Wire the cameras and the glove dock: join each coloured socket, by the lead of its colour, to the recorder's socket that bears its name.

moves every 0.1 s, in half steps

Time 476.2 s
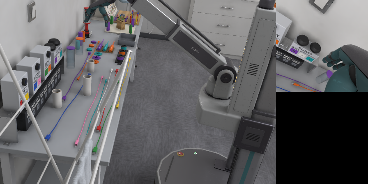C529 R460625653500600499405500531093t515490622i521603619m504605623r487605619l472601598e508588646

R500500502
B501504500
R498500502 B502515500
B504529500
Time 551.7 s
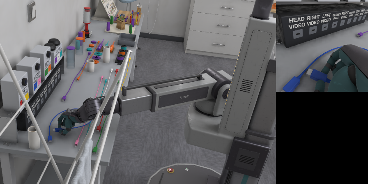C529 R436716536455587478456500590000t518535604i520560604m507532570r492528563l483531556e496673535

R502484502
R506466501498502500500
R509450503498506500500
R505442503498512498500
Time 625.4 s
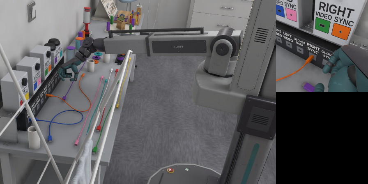C529 R428699619505586450400500490009t518528604i518567605m506537586r491531579l482533570e476649641

R481582519
R485570517
R490554512
R495528507
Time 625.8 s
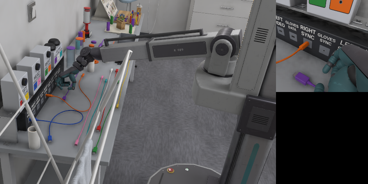C529 R425713622505587450400500491009t518528604i518567605m506537586r491531579l482533570e472663644

R499510504
hold
hold
R502504486500504500500
R505508469500508500500
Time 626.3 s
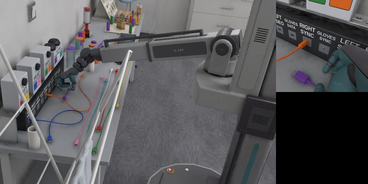C529 R425713621504587450400500492009t518528604i518567605m506537586r491531579l482533570e473664643

R506512461500512500500
R506514463500510500500
R504516475500506500500
R502518486500504500500
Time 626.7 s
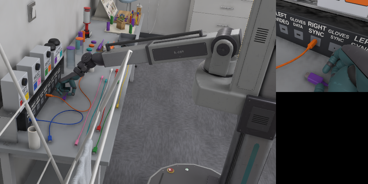C529 R426716614501587450400500498009t518528604i518567605m506537586r491531579l482533570e476666635

R499520492
R499518496
R500512500
hold
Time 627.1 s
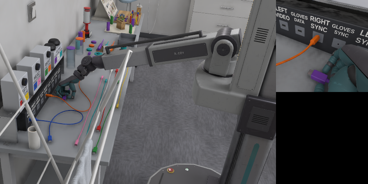C529 R426720612500587450400500499009t518528604i518567605m506537586r491531579l482533570e476669633

hold
Rt500502500i500499500
Rt500505500i500496500
hold
Ri500496500
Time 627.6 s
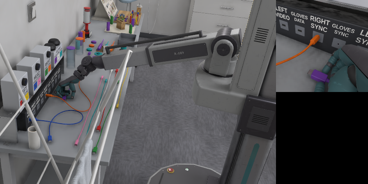C529 R426720612500587450400500499004t518532604i518564605m506537586r491531579l482533570e476669633

Ri500496500
Rt500501500i501496499
Rt500499500i500499500
Rt500505497i501493496m500499498r500499497l501499499
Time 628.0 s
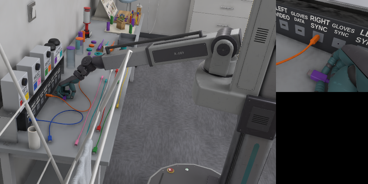C529 R426720612500587450400500499001t518533604i519562604m506537586r491531579l482533570e476669633

Rt501513493i503487492m500498496r500499496l501499496
Rt501516491i503485490m500498496r500499496l502499496
Rt501513494i501487493m500498496r500499496l502499496
Rt501509496i497492496m501498496r500499496l502500496
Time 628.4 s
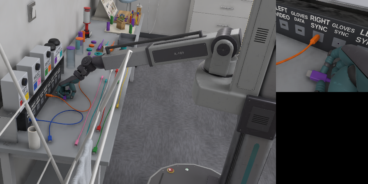C529 R426720612500587450400500499000t518534603i521559603m506534582r492530575l483531566e476669633

Rm501499496r500499496l501499496
Rt501511494i502489494m500499496r500499496l501499496
Rt501513492i502487492m500499496r500499496l500499496
R500500500t502516490i504484490m500499496r500499496
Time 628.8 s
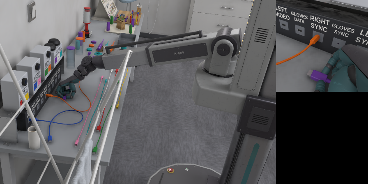C529 R426720612500587450400500499000t518535604i519560604m507533578r492529571l484530561e476669633

R500492500t502518489i503483488m500499496r500499496l500500498
R498482500t502513492i499486491m500499496r500499496l500501498
R498476502t501509495i501491495m500499496r500500496
R500476502t502509495m500500497r500500496l500501498
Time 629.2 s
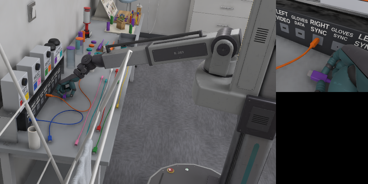C529 R426717612500587450400500499000t517535604i519560604m507532572r492528566l483531557e476667633

R500486502m500501498
Rm500501498
hold
R500500500
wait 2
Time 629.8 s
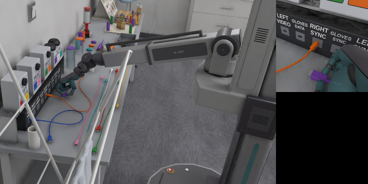C529 R426715612500587450400500499000t518535604i519560604m507532569r492528564l483531556e476665633

hold
R500480500
R499460494
R499448472500504500500
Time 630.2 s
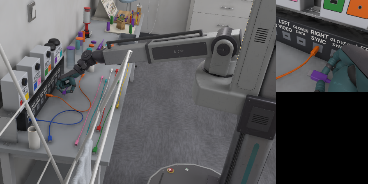C529 R426711612500587450400500499000t518535604i519560604m507532569r492528564l483531556e476662633

R497446448500506500500
R495452422500508500500
R495462408500508500500t501511493i502489493r500501498l501500501
R493474398498506500500t502513492i503487492
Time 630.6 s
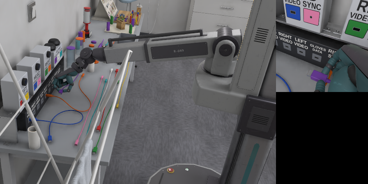C529 R425700594498587451400500505000t518535604i519560604m507532569r492528564l483531556e478653618

R491484396498506500500t501515491i503485491
R491492396t502517489i504484489
R491494396500504500500t502519488i504482488
R491492396t503520487i504482487
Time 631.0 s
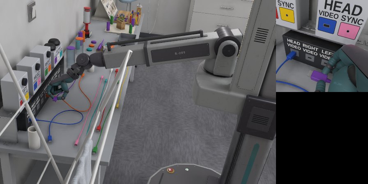C529 R423698571496587451400501509000t517535604i519559604m507532569r492529564l483531556e477651598

R491492396498502500500t503518489i504483489
R491492396498504500500t503520487i504482487
R491492398
R494494404500506502500
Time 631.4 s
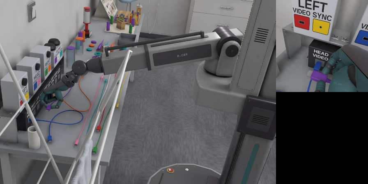C529 R421697548495587451401501511000t517535604i519559604m507532569r492529564l483531556e476649578

R499494419500512502500
R509496468498522500500t503516490i503485491
R518498521498532500500t502512493i502489494l501500500
R522500547498536500500t503514491i503487492
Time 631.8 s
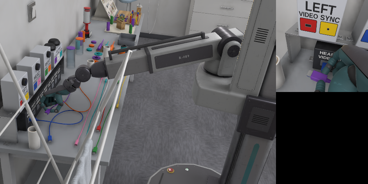C529 R423696544486587452404500529000t517535604i519560604m507532569r492529564l484531556e481649567

R520498549500536500500t502512492i502488493
R520500547500538500500t502514491i503486492l500500501
R520500549500538500500t502516490i504485490
R520500549500538500500t502518488i504483488
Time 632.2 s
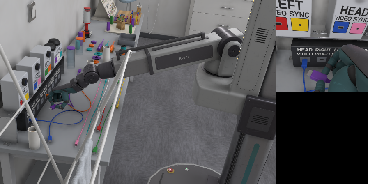C529 R427696553475586456414500551000t518535604i519560604m507532569r492529564l483531556e489648568

R520500549502538500500t502520487i504482487
R520500547502538500500
R520500547500538498500
R516502548500538498500
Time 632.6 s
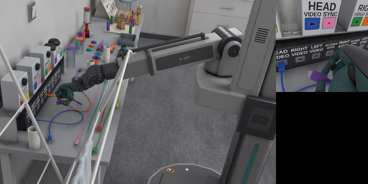C529 R431696563464586465431501572000t517535604i519559604m507532569r492529564l483531556e494648567

R512504547500538500500
R505504542500538500500
R498504539498538498500
R492506538496538499500
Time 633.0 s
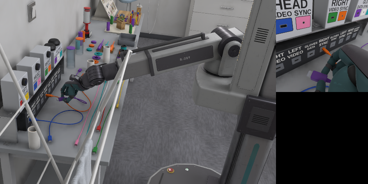C529 R432697573455586476456502590000t517535604i519559604m507532569r492529564l483531556e494648566

R490508536496538499500t503518488i503483489
R490508534496538499500t504519487i504483488
R490508534496536499500t503517489i503484490
R490508534496536499500t503516489i503485490
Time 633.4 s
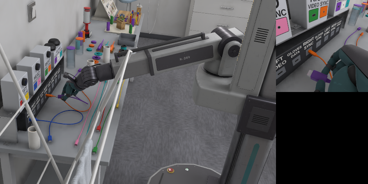C529 R430699580450585486482506598000t518535604i519559604m507532569r492529564l483531556e488649565

R485510533498536498500t502512493i502489494l501500500
R472518529498532498500t502509494i502492496
R460530525498526498500t501509494
R452538518498514500500i502491495l500500501
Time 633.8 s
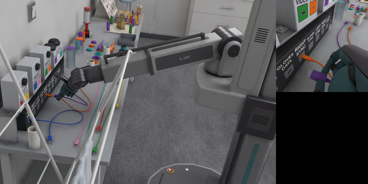C529 R423703586448586495503508600000t518535604i520560604m507532569r492529564l483531556e477653565

R451540512498506500500
R457536507t501510494i501490494
R462530504t501509495
R478518502i501491495
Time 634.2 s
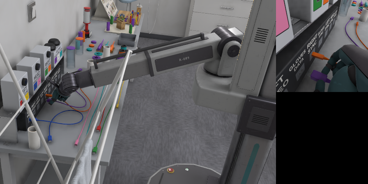C529 R415710587448585495505508600000t518535604i519560604m507532569r492529564l483531556e466660566

hold
Rt501509494
R500498502
hold
R492500501498496502500
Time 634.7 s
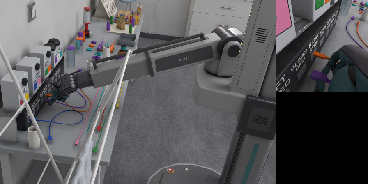C529 R414711587448585495505508600000t518535604i519560604m507532569r492529564l483531556e466660566

R486500500497494505500
R486500502497496505500
R490500502
R490500502
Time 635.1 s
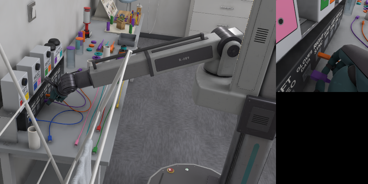C529 R411711587446584492501510599000t518535604i519560604m507532569r492529564l483531556e465661567

R490500502
R492500503
Rt501511494i503488493
Rt501513493i503486492
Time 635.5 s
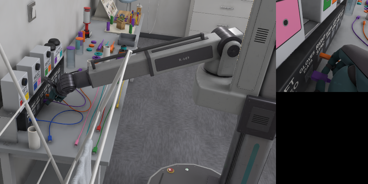C529 R410711587446584492502510599000t518535604i520560604m507532569r492529564l483531556e464661567

Rt501515491i502485490
Rt502517490i501483489
R498500500t503518488i503482487
Rt504523484i505479483m500500501l501500501
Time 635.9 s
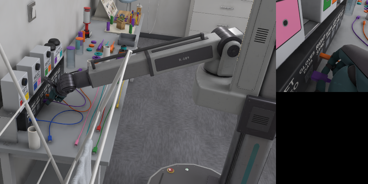C529 R410711587446584492502510599000t517535604i519560604m507532569r492529564l483531556e464661567

R498500500496504503500t505528478i507475478
R498502498495508505500t505529477i507474477
R496502499495510505500t505530476i507474476
R494502499493510505500
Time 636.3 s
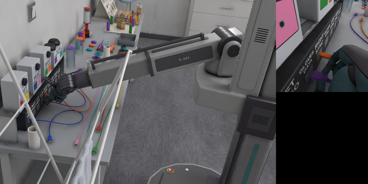C529 R410711587443582493506513599000t517535604i519560604m507532570r492529564l483531556e463661566

R492500499
R488500500i507473475
R488500502500500500500
hold
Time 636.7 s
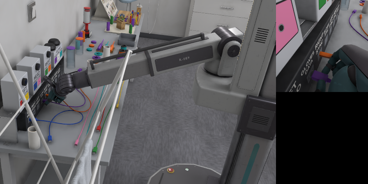C529 R409711586442581493509515598000t517536604i519560604m507532570r492529564l483531556e463661566

hold
hold
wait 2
R488502500
R484502501
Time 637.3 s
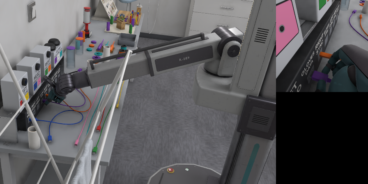C529 R409711587442581493509515598000t517536604i519560603m507532570r492529564l483531556e462661566

R482502501
R482502501
hold
hold
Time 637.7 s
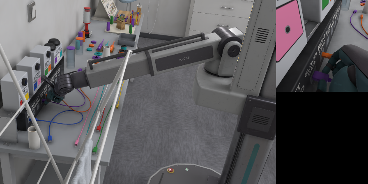C529 R408711587442581493509515598000t516537604i519561603m507532570r492529564l483531556e461661566

R490502500t506528478i507472476
R496502501t505521485i505478484m500500503r499500503l501500503
R498500500t503505495i502492496m500502507r500499506l500500505
R500500500t501494501i499505501m500501512r499501509l500501510
R498500500t501491502i499507502m499503512
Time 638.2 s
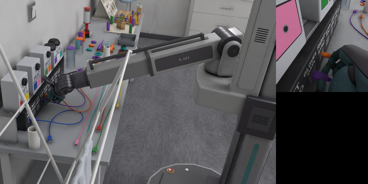C529 R408711587442581493509515598000t517536603i519562604m507533577r492528570l483531561e462661566

Rt500490502i498507502m499503510r500501505l499500505
Rt501495500m500501503r500501503l499500503
Ri499501500m500502503r500501504
R503498504t500501499i500499500r499502505l500501505
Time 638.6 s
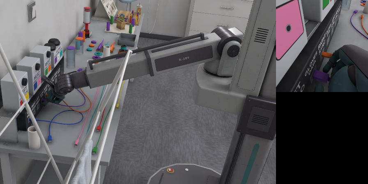C529 R408711586442581492508515598010t518527605i517569605m506535585r492530576l482531567e461661566

R513484504m500502503r499502505
R523468504m500501502
R535456502500498500500m500500501r500501500
R540452497500494500500m500499499r500500498
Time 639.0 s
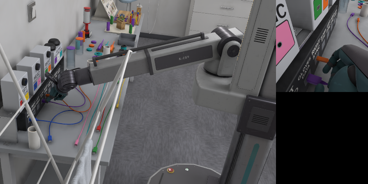C529 R412705587442581492508515599010t517528604i518568605m506537588r491532580l482532571e466656566

R546464482502482500500
R545476468504472501500
R544486460504466501500
R541492457504462499500
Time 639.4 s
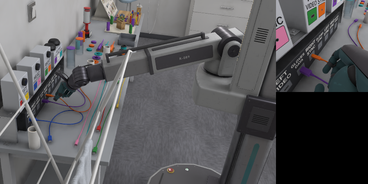C529 R422699580444581484490513599009t517528604i518567605m507536587r491532579l482532571e480651565

R541494457504462499500
R539496457504462501500
R539496457504462501500
R539494457502462502500
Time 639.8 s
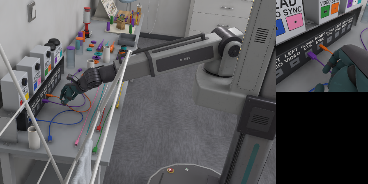C529 R431699570450582472463509592009t517528604i518567605m507536587r491532579l482532571e493650564

R539494457502464500500
R539494457504464499500
R539494457504462501500
R539494457504462501500
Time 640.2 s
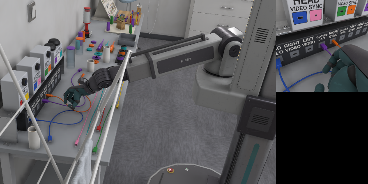C529 R440697560458583462439506579009t517528604i518567605m507536587r491532579l482532571e504649564

R539494457504462499500
R537494457502462500500
R537494455502462500500
R539496455504462499500
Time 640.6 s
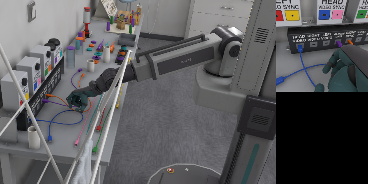C529 R448696551468584455422503562009t517528604i518567605m507536587r491532579l482532571e511647564

R539496455504462501500
R537494457502462502500
R537494457502462500500
R537498453504462499500
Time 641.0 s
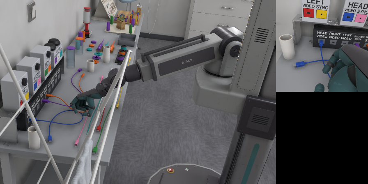C529 R456695541480585451408501539009t517528604i518567605m507536587r491532579l482532571e517646563

R536514449504464499500
R532532446502468500500
R518554452500478498500
R508572460500490498500
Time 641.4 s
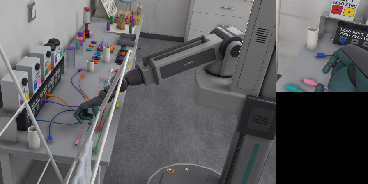C529 R464701528493587450401500514009t517528604i518567605m507536587r491532579l482532571e518651560

R499568470
R497552480
R498530490
hold
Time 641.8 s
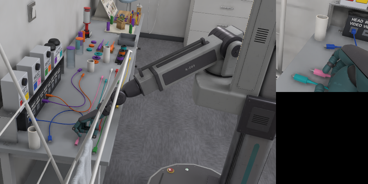C529 R464713523493587450401500513009t517528604i518567605m507536587r491532579l482532571e517661555

hold
hold
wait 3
R496500503
hold
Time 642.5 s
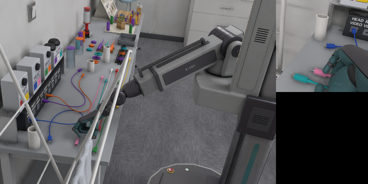C529 R464713523494587450401500513009t517528604i518567605m507536587r491532579l482532571e517661555

hold
hold
R500500488508500499500t500503500i500496499
R497502472516500497500t501505500i501495499
R494502454522502496500i501495499
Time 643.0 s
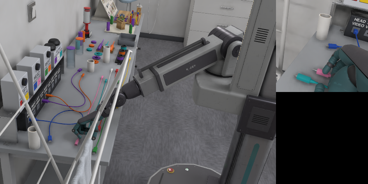C529 R464713520494589455401500513006t517530604i518565605m507536587r491532579l482532571e516660551

R495502444526504496500t500503500i501495499
R494502440530504497500i501495499
R493504444528504497500t500502500
R493508461520504497500t500503500i500497500
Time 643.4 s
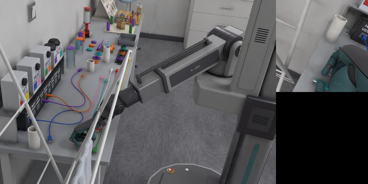C529 R463714509496597474401500516000t518533604i519559604m507536587r491532579l482532571e513658533

R497516480512502498500t500504500
R500520498t500504500
R502522510t500501499i500498499r500499498
R502514524500496500500t501505496i502494496m500499497r501499496l501500498
